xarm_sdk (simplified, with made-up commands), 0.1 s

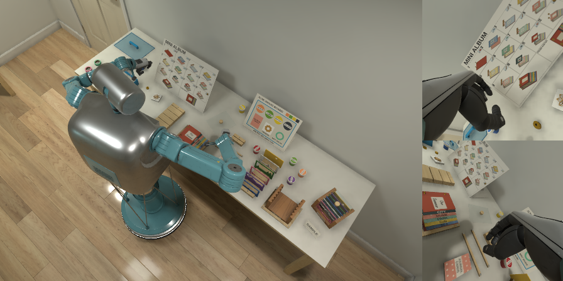R 329 -361 972, 0 0 -100, 95 30 0, 11, tips 15 33 125, 22 60 126, 4 60 125. L 533 301 960, 22 11 -97, -94 28 -19, 16, tips 17 -25 106, 17 -69 108, 7 -44 74. Base. Camera -408 -696 2438, 43 24 -87, 50 -86 1
right.set_servo_cartesian([328.7, -361.1, 971.7, -179.9, -0.1, 107.7])
right.set_gripper_position(101)
right.move_thumb(14.9, 33.4, 124.5)
right.move_index(21.5, 59.8, 125.9)
right.move_middle(4.2, 59.9, 125.4)
left.set_servo_cartesian([533.4, 301.1, 960.3, -169.1, 9.7, -104.6])
left.set_gripper_position(141)
left.move_thumb(17.3, -25.2, 106.1)
left.move_index(17.0, -68.5, 107.6)
left.move_middle(6.6, -43.7, 74.0)
base.move(0.0, 0.0, 0.0)

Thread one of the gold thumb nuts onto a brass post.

right.set_servo_cartesian([328.5, -361.4, 972.1, -179.9, -0.1, 107.7])
right.set_gripper_position(102)
right.move_thumb(15.0, 32.8, 124.5)
right.move_index(21.5, 59.7, 125.9)
right.move_middle(4.3, 59.7, 125.3)
left.set_servo_cartesian([538.5, 304.4, 932.8, -171.5, 6.1, -98.9])
left.set_gripper_position(140)
left.move_thumb(17.3, -25.3, 106.1)
left.move_index(16.9, -68.4, 107.7)
left.move_middle(6.6, -43.9, 73.6)
base.move(0.0, 0.1, 0.0)
